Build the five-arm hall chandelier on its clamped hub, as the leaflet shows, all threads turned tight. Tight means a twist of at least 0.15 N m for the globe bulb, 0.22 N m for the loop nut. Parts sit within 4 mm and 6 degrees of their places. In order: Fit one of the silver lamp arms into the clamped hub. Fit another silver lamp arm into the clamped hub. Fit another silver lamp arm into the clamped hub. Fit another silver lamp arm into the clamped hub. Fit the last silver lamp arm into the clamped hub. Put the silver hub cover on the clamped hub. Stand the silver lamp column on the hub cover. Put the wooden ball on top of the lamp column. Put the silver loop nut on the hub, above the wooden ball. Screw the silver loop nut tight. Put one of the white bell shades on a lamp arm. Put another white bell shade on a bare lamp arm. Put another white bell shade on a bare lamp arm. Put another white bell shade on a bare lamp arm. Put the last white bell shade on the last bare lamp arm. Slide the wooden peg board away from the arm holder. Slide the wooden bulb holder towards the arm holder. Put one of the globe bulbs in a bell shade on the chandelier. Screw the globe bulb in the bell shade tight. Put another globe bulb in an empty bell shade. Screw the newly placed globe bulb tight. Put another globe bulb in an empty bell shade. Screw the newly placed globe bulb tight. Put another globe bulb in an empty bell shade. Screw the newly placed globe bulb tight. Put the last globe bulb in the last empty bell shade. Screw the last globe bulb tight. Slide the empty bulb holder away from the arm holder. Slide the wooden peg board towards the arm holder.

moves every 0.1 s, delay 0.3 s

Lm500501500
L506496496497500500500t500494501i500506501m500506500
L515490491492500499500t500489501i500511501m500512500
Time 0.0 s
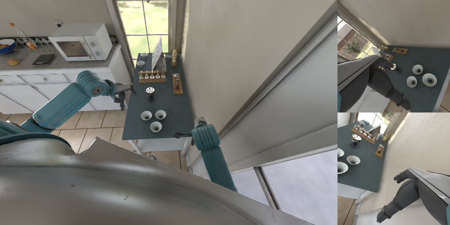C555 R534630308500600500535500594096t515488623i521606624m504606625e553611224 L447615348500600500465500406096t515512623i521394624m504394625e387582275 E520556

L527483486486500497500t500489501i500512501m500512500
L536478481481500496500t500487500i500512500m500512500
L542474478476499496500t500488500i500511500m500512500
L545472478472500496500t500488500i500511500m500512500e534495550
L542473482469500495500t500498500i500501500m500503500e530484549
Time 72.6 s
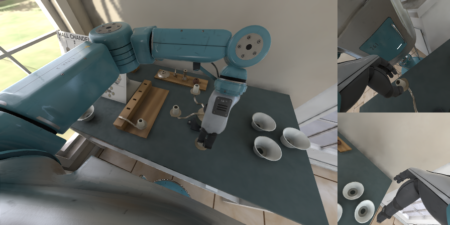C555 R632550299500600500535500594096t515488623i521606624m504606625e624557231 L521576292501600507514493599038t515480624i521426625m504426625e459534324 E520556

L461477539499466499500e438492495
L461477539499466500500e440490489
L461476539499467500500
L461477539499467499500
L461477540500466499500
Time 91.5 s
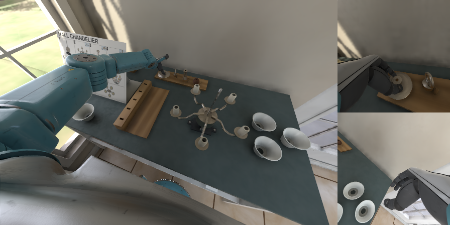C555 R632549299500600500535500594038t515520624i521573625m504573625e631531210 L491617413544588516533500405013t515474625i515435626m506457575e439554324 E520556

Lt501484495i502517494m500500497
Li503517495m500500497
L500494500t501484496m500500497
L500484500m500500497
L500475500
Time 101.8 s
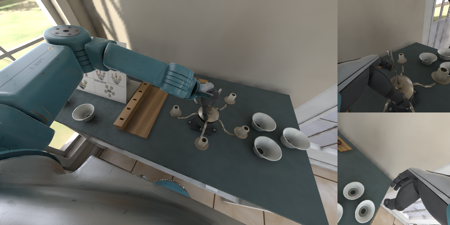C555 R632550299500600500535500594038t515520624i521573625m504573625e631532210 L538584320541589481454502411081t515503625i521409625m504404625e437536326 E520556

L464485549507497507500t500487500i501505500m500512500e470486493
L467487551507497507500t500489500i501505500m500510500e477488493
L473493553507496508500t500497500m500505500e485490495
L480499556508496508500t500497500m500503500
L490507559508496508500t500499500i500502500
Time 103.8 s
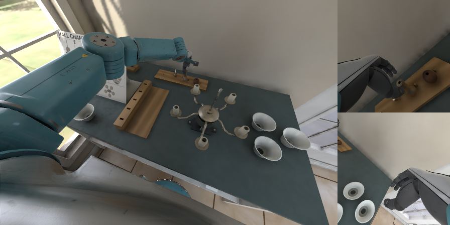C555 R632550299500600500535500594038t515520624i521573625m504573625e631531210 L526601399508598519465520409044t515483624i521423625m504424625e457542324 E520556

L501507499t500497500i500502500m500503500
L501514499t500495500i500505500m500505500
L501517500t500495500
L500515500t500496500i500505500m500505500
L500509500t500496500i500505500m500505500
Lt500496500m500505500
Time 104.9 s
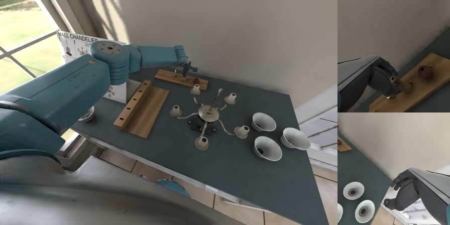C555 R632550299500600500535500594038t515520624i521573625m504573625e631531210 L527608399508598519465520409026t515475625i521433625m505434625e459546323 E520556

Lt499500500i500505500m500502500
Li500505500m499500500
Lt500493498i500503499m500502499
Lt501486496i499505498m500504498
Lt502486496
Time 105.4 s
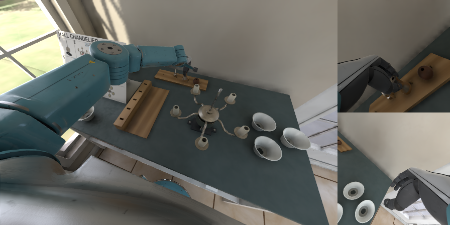C555 R632550299500600500535500594038t515520624i521573625m504573625e631531210 L527608399508598519465520409018t515472625i521440626m504439626e459546323 E520556

Li499505498
Li500506498m500505498
Lt501489497
L500494500
L500484500
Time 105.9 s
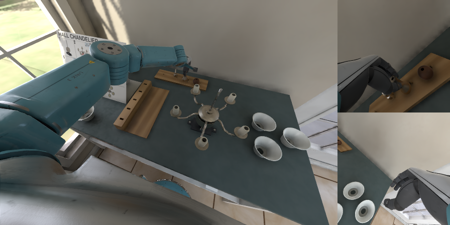C555 R632550299500600500535500594038t515520624i521573625m504573625e631531210 L527608399508598519465520409015t516469624i521440625m504439625e459546323 E520556

L500474500e495482503
L500470499
L501468491500501500500t500488497i499507498
L504468476500504500500t501487496i499508497m500506498
L506466463500508500500t501485496i499509497
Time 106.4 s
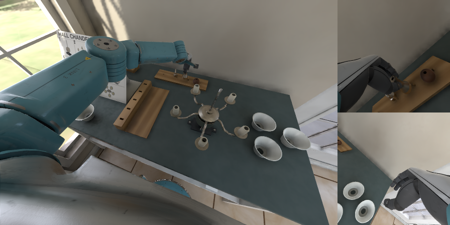C555 R632550299500600500535500594038t515520624i521573625m504573625e631531210 L527601399508598519465520409015t516469624i521440625m504439625e457540324 E520556

L508466453500511500500e472473501
L509465448500512500500t501484495e476472499
L510465446500511501500
L510465446499511501500
L510466446499512500500
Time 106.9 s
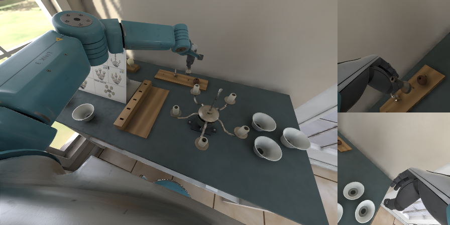C555 R632550299500600500535500594038t515520624i521573625m504573625e631531210 L530583382510598519454521414014t516469624i521440625m503439625e445528326 E520556

L509466447499512500500e490478495
L509465447500512500500e495476494
L510465446500512500500e498475494
L510465446499512501500
L510465446499512501500
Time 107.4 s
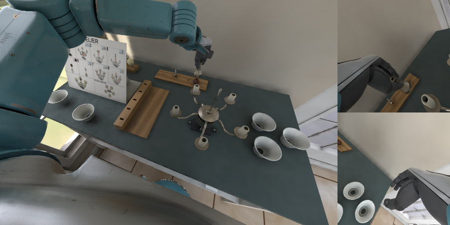C555 R632550299500600500535500594038t515520624i521573625m504573625e631532210 L535565354514598516437521425014t516468624i521440625m503439625e439516323 E520556

L510465447499512500500
L510468449499511500500e506478491
L509473454500510500500e508480491
L506487466500508500500e507488494
L503507483
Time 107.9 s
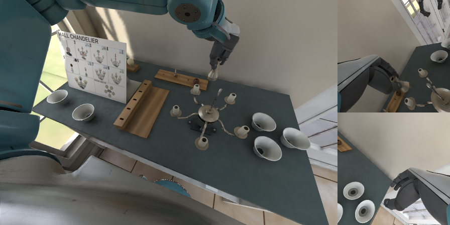C555 R632550299500600500535500594038t515520624i521573625m504573625e631532210 L540547326517598513422521440014t516468624i521440625m503439625e441504319 E520556

L501515496
L500510500
hold
Lt500485495m501507497
hold
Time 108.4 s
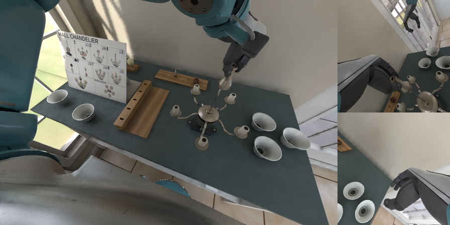C555 R632550299500600500535500594038t515520624i521573625m504573625e631531210 L542545314518598511417521448014t516468624i521440625m503439625e443503318 E520556

hold
hold
hold
L500502500500500503500
L501503500500500505500
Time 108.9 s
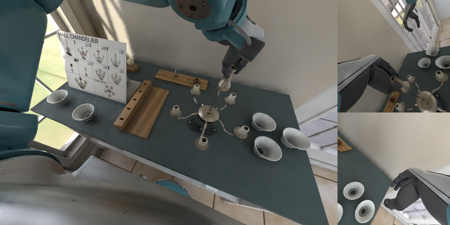C555 R632550299500600500535500594038t515520624i521573625m504573625e631531210 L542546314518598511417521448014t515469624i521440625m504439625e443503318 E520556

L501504499500500504500
L500504499
L500505500
L500505500
L500506500
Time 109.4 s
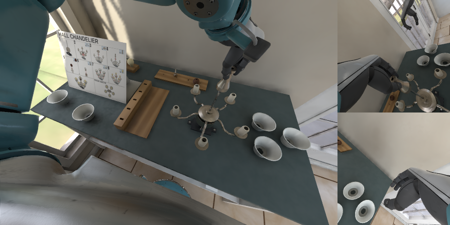C555 R632550299500600500535500594038t515520624i521573625m504573625e631531210 L542547314513599511417517447014t515469624i521440625m504439625e445502318 E520556

L500505500
L500503500
hold
hold
hold
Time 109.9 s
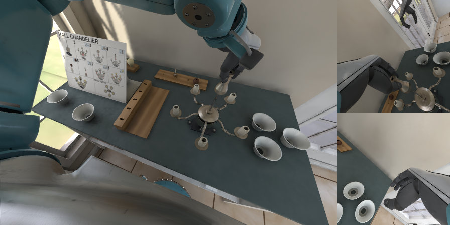C555 R632550299500600500535500594038t515520624i521573625m504573625e631531210 L542550314513599511417517447014t515469624i521440625m504439625e445504319 E520556

hold
L500512500
L500524500
L500533500e503514506
L500536500e505516506
L500536500e506517507
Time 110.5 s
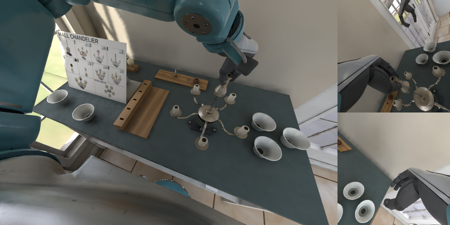C555 R632550299500600500535500594038t515520624i521573625m504573625e631531210 L542555314513599511417517447014t515469624i521440625m504439625e446506320 E520556

L500534500
L500528500
L500519500
L500513500
L500509500
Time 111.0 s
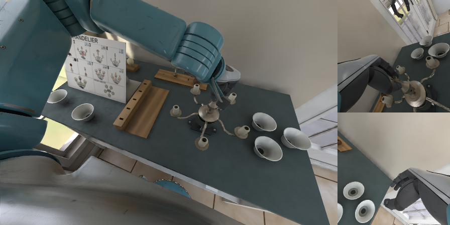C555 R631549298500600500535500594038t515520624i521573625m504573625e631531210 L542572314513599511417517448014t515469624i521440625m504439625e448515323 E520556

hold
hold
hold
hold
hold
hold
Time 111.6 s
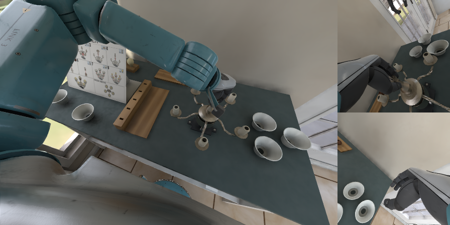C555 R632549298500600500535500594038t515520624i521573625m504573625e631531210 L542576314513599511417517448014t515469624i521441625m504439625e448517323 E520556

Lt501486496i500508497m500506498
L500501500500501501500t500494499i500504499m500503499
Lt500501500i500499500m500499500
Lt500501500
Lt500501500i500498500m500498500
L500501501t500502500i500498500m500498500
Lt500504500i500496500m500496500
Lt500510500i500490500m500490500
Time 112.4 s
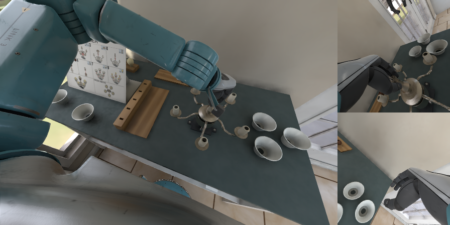C555 R632549298500600500535500594038t515520624i521573625m504573625e631531210 L542576314512599511416516448017t515471624i521439625m504438626e448517323 E520556

Lt500507500m500492500
Li500493500
hold
L500495500t500502500i500496500m500497500
L500485500t500508500i500491500m500492500
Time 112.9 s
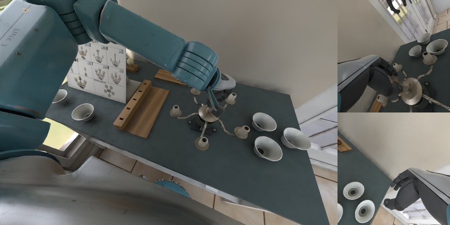C555 R632549298500600500535500594038t515520624i521573625m504573625e631531210 L542576314512599511416516448035t515479625i521429625m504428626e448517323 E520556

L498477503t500513500i500486500m500487500
L494476509500498499500t500512500m500488500e488484496
L488487521500496499500
L480504537501493499500
L474517549500491500500
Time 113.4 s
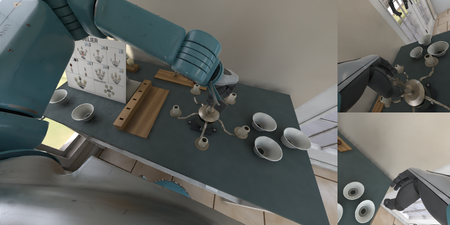C555 R631549298500600500535500594038t515520624i521573625m504573625e631531210 L541568316513599511417517447058t515489625i521416625m504417626e446513322 E520556

L471522554500491499500
L475522556501490499500e477516501
L483523557501490499500e490516502
L493524558500490499500e502515503
L504525560500489499500
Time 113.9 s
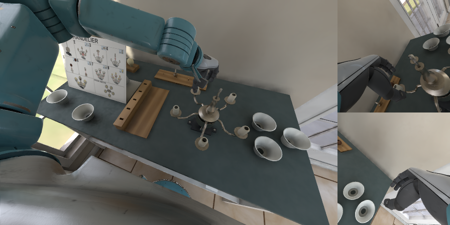C555 R632549299500600500535500594038t515520624i521573625m504573625e631531210 L529574337512598513425518437064t515493625i521414625m504413626e432520323 E520556

L515522559501489499500
L524523555501490499500
L530521551501491499500e550519501
L530519546501491499500e554520497
L528519541501492499500e554523492
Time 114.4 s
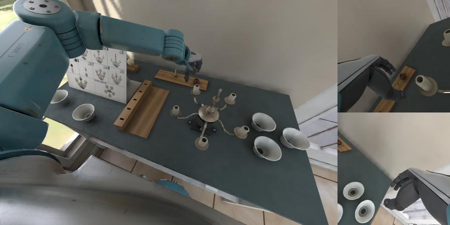C555 R632550299500600500535500594038t515520624i521573625m504573625e631532210 L530587369511598515438519424064t515493625i521414625m504413626e443530326 E520556

L521528529501494499500e545527489
L514538516e534530488
L507537507501499499500e521526490
L503528502
L502515500
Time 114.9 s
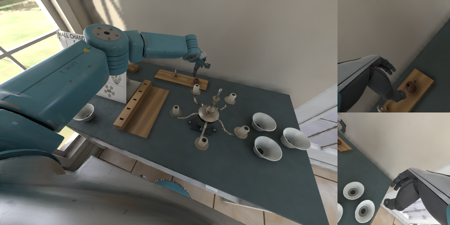C555 R632549299500600500535500594038t515520624i521573625m504573625e631531210 L543602390509598517449519416064t515493625i521414625m504413626e467542322 E520556

L501506499
hold
hold
hold
L501505499t501495500i500506500m501505500
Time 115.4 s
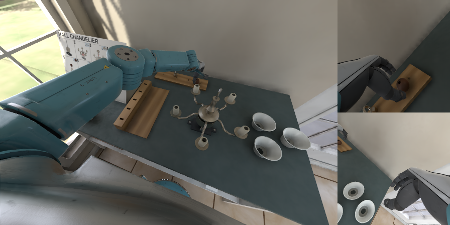C555 R632550299500600500535500594038t515520624i521573625m504573625e631531210 L544610390510598518449520416064t515493625i521414625m504413626e470548320 E520556

L501510498500500499500
L501512498m500505500
L500511500t500496500i500505500m500505500
L500511500t500496500i500505500m500505500
L500511499i500505500m500506500
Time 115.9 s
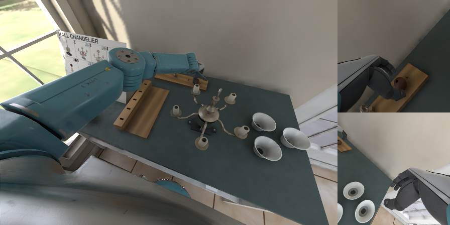C555 R632550299500600500535500594038t515520624i521573625m504573625e631531210 L544614390511598518450521416055t515488625i521419625m504418626e470550319 E520556

L500506500t500496500i500505500m500506500
Lt500496500i500505500m500506500
Lt500496500i500505500m500506500
Lt500496500i500504500m500506500
Lt500495500i500505500m500506500
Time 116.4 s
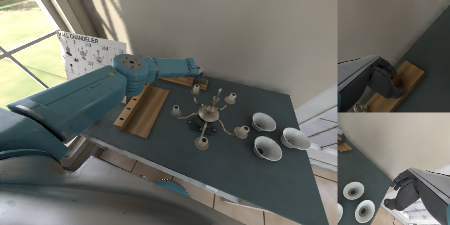C555 R632550299500600500535500594038t515520624i521573625m504573625e631531210 L544617390511598518450521416041t516483625i521427625m504427626e472553318 E520556

Lt500495500i500504500m500506500
Lt499500500i500505500m500501499
Lt500496499i500501500m500502499
L500501500t500489498i500504499m500504498
Lt501483496i500507498m500506498
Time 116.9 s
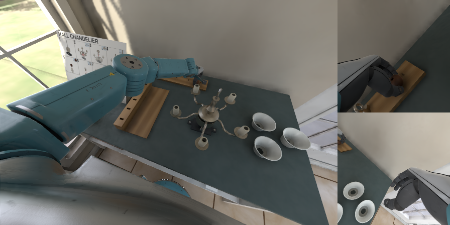C555 R632550299500600500535500594038t515520624i521573625m504573625e631531210 L544617390511598518450521416034t515481625i521432626m504432626e472553318 E520556

Lt501483496i499509497
L500495500t501483497i499509498m500508498
L500485500
L500476501
L500473500
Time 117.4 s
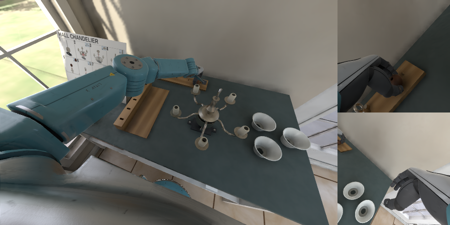C555 R632550299500600500535500594038t515520624i521573625m504573625e631531210 L544617389511598518450521416031t516478624i521433625m504432625e472552318 E520556

L500471493500501500500e486478508
L499469483500503500500e478472510
L499466471500505500500
L498466460500507500500
L498465453499508500500
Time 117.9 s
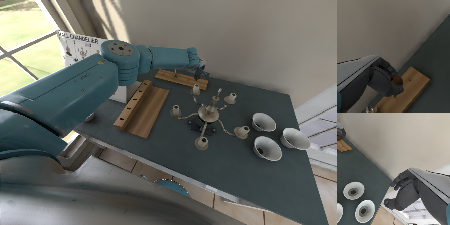C555 R632550299500600500535500594038t515520624i521573625m504573625e631532210 L544601385512598518447521418031t516478625i521433625m503432626e465542323 E520556

L498464451499509500500e474472503
L499464451499509500500e478471500
L499465451500509501500
L499465451499509501500
L498464451499509500500
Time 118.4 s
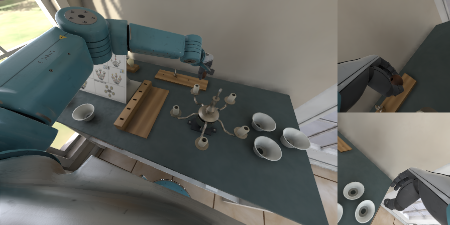C555 R632550299500600500535500594038t515520624i521573625m504573625e631532210 L543583361514598516436522426031t516478625i521433625m503432626e450528325 E520556

L499464451499509500500t500484496i500509497e490475495
L499464451499509500500e493472493
L499464451499509501500
L499464451500509501500
L499468454500509500500
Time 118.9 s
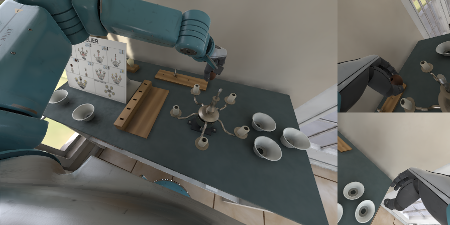C555 R632550299500600500535500594038t515520624i521573625m504573625e631532210 L542566337517598514426522436030t516478625i521434625m503433626e443514323 E520556

L499475459499508500500
L499489471499505500500
L500507485e503500500
L501514496500501500500e502502501
L500510500e500502501
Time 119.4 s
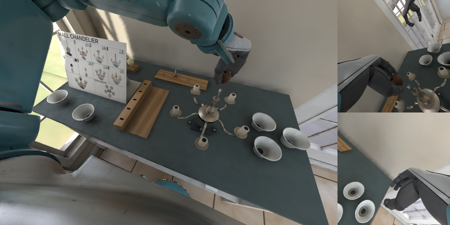C555 R632550299500600500535500594038t515520624i521573625m504573625e631532210 L541552315518598512418521447030t516479624i522434625m503433626e442506320 E520556

Le501501500
hold
hold
hold
hold
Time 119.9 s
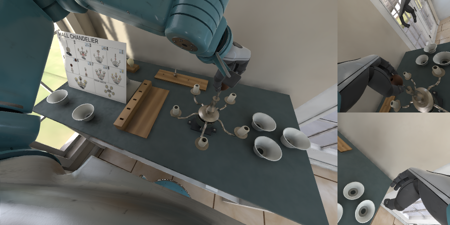C555 R632550299500600500535500594038t515520624i521573625m504573625e631531210 L541555314518598512417521448030t516479624i522434625m503433626e443506320 E520556

hold
L502501501501500504500
L504502501501500507500
L504503500501500506500
L502503500501500503500
L500504500
L500505500
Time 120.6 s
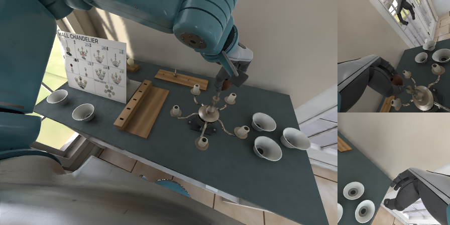C555 R632550299500600500535500594038t515520624i521573625m504573625e631531210 L542556314511599513416516448030t516479624i522434625m503433626e447505319 E520556

L500507500
L500506500
L500503500
Lt499483496i499507498m501507497
hold
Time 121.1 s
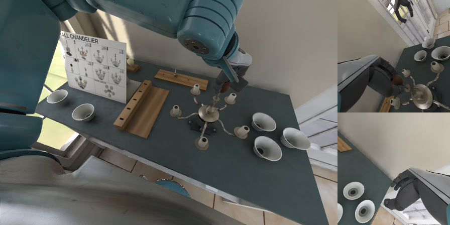C555 R632550299500600500535500594038t515520624i521573625m504573625e631531210 L542559314510599513416516448030t516479624i522434625m503433626e448506320 E520556

hold
hold
L500510500
L500519500
L500521500
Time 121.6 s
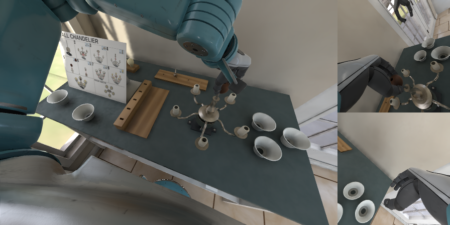C555 R632550299500600500535500594038t515520624i521573625m504573625e631532210 L542559314510599513416516448030t515479624i521434625m504433625e448506320 E520556

L500515501
L500510500
L500508500
hold
hold
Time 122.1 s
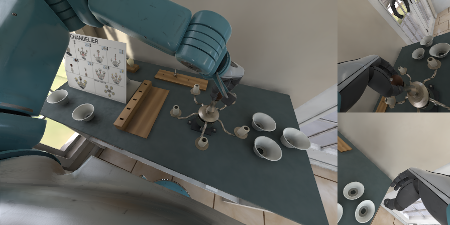C555 R632550299500600500535500594038t515520624i521573625m504573625e631531210 L542568314511599513416516448030t515479624i521434625m504432625e449511322 E520556

L500501501
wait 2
Lt501491498i500504499m500504499
L500501501500501500500t499500500i500501500m500501500
Lt500501500i500499500m500499500
Lt500501500i500498500m500498500
Lt500501500i500497500m500497500
Lt500502500i500497500m500497500
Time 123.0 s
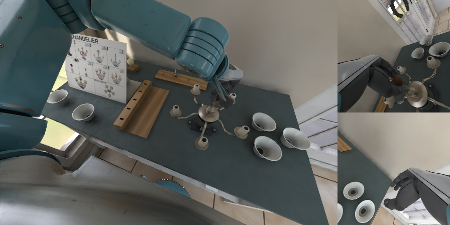C555 R632550299500600500535500594038t515520624i521573625m504573625e631532210 L542568314511599513415516449033t515480625i521433625m504432626e449512322 E520556

L500500500t500508500i500490501m500490500
hold
Lt500504500i500492500
hold
Lt500498500
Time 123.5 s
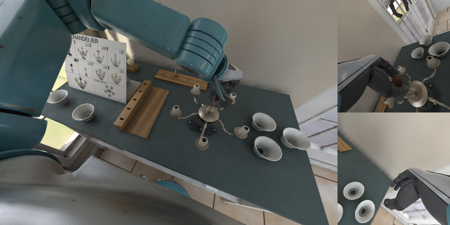C555 R632550299500600500535500594038t515520624i521573625m504573625e631531210 L542569314511599513416516449044t515485625i521426625m504425626e449512322 E520556

L500494500
L500485500e499487495
L500477500
L500473499
L495471503500499500500
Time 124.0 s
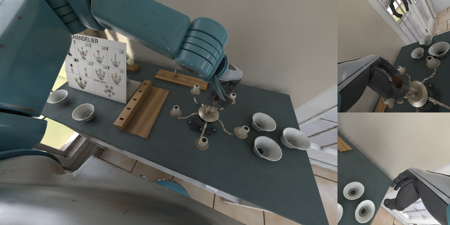C555 R632550299500600500535500594038t515520624i521573625m504573625e631531210 L542567314511599513415516449051t515486625i521421625m504420626e448509321 E520556

L485468510499496501500
L473466517499493501500
L463465522498491501500
L458465525497491501500e459491491
L457465526497490501500e461492489
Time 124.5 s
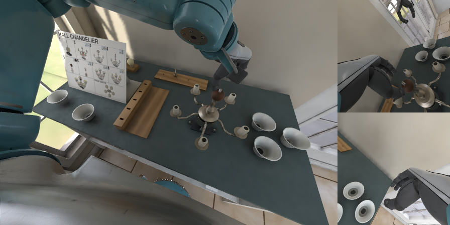C555 R632550299500600500535500594038t515520624i521573625m504573625e631532210 L536550318509599513418515444050t515486625i521421625m504420626e441502318 E520556

L457465526498490501500e463494488
L457465526498490501500e468496488
L456465526498489501500e471497488
L456465526497489502500e477496488
L457465526497490502500e481496489
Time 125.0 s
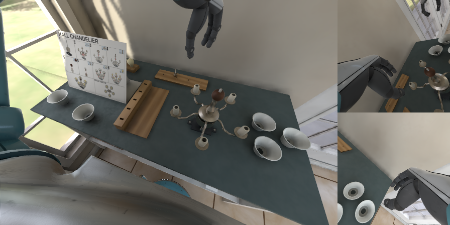C555 R632550299500600500535500594038t515520624i521573625m504573625e631532210 L514531332506599509429511430050t515486625i521421625m504420626e421499313 E520556

L458465527498490501500e485496490
L457465527498490501500
L456466526498489502500
L457466526498489502500
L457465526498490501500
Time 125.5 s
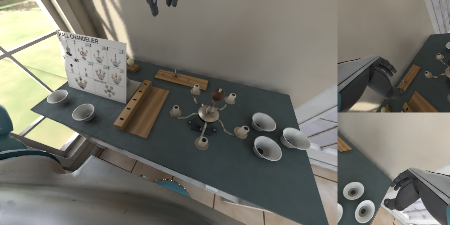C555 R632550299500600500535500594038t515520624i521573625m504573625e631532210 L493515344504600506442507419050t515486625i521421625m504420626e411497307 E520556

L459466525498491501500e504488493
L462469523498491501500
L468474519499492502500
L476481515499494502500
L485488510500496501500
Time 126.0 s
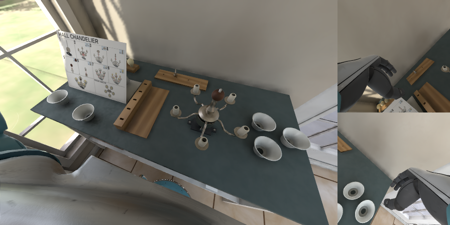C555 R632550299500600500535500594038t515520624i521573625m504573625e631532210 L470496357501600501457502410050t515486625i521421625m504420626e411492304 E520556

L494494504
hold
L500500500
hold
hold
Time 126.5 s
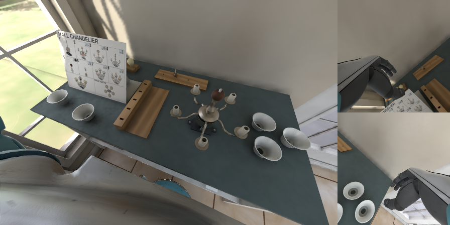C555 R632550299500600500535500594038t515520624i521573625m504573625e631531210 L461489363500600500464500407050t515486625i521421625m504420626e414490303 E520556

B500500505
B500500515
B500500526
B500500535
B500500544
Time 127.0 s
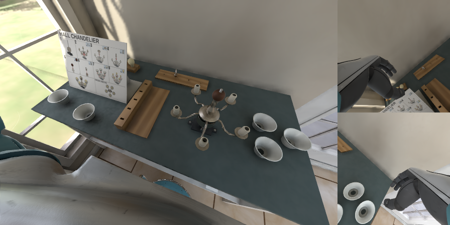C555 R632550299500600500535500594038t515520624i521573625m504573625e631531209 L461489363500600500464500407050t515486625i521421625m504420626e415490304 E520556

B501500553
B501500560
B500500566
B500500572
B500500575
